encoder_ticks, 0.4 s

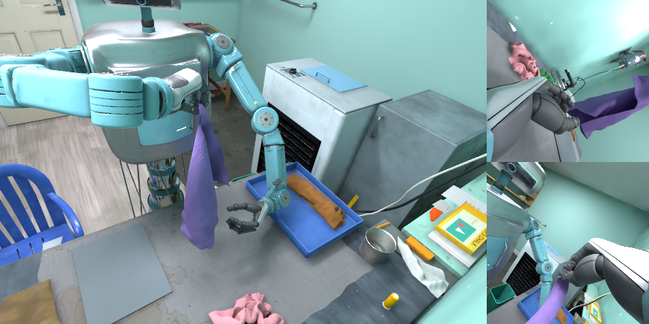R joints 113 21 -97 53 -6 90 110, 460 -40 519, -35 43 -83, -29 79 54, 0, tips 11 46 123, 20 49 124, 4 55 127. L joints 59 18 -116 35 42 75 143, 495 59 149, -36 -88 30, -89 42 16, 22, tips 15 -28 124, 21 -65 125, 4 -65 125. Torso joints 378. Base. Camera 945 -253 814, -62 46 -64, 53 84 9
3334,2289,941,2653,1979,3074,3297,0,11,46,123,20,49,124,4,55,127,2721,2255,731,2441,2526,2897,3676,22,15,-28,124,21,-65,125,4,-65,125,378,0,0,2048

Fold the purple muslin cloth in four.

3334,2289,941,2653,1979,3075,3297,0,18,66,114,20,37,119,5,45,122,2720,2255,731,2441,2526,2897,3676,22,16,-28,124,21,-65,125,4,-64,124,378,0,0,2048
